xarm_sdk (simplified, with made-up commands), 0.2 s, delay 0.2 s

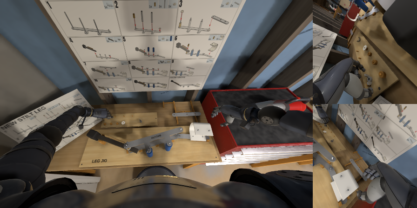R 385 -362 250, -1 9 -100, 90 43 3, 48, tips 15 15 124, 21 78 126, 4 78 125, -12 79 122, -28 81 110. L 560 378 21, 34 -4 -94, 3 100 -3, 35, tips 15 -12 124, 15 -82 125, 6 -43 75, -10 -40 66, -21 -39 59. Base. Camera 124 -4 777, 59 -3 -81, -4 -100 0
right.set_servo_cartesian([385.4, -362.1, 250.4, 178.4, -4.9, 115.4])
right.set_gripper_position(422)
right.move_thumb(15.2, 15.3, 124.2)
right.move_index(21.1, 78.0, 125.7)
right.move_middle(3.6, 77.8, 125.1)
right.move_ring(-12.2, 79.1, 122.1)
right.move_little(-27.8, 81.3, 109.6)
left.set_servo_cartesian([560.3, 377.7, 20.9, -178.1, 19.9, 179.1])
left.set_gripper_position(312)
left.move_thumb(14.9, -12.3, 124.2)
left.move_index(15.0, -81.8, 124.8)
left.move_middle(6.4, -43.2, 74.7)
left.move_ring(-9.7, -40.1, 66.2)
left.move_little(-21.3, -38.8, 59.3)
base.move(0.0, 0.0, 0.0)

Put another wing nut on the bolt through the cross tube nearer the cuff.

right.set_servo_cartesian([384.9, -361.8, 250.4, 178.4, -4.9, 115.4])
right.set_gripper_position(420)
right.move_index(21.1, 77.6, 125.6)
right.move_middle(3.7, 77.1, 125.1)
right.move_little(-27.8, 81.5, 109.5)
left.set_servo_cartesian([560.0, 378.5, 21.1, -178.2, 19.9, 179.2])
left.set_gripper_position(258)
left.move_thumb(14.9, -17.3, 124.2)
left.move_index(15.0, -76.8, 124.8)
left.move_middle(6.5, -43.2, 74.7)
left.move_ring(-9.7, -40.1, 65.7)
left.move_little(-21.1, -38.9, 59.3)
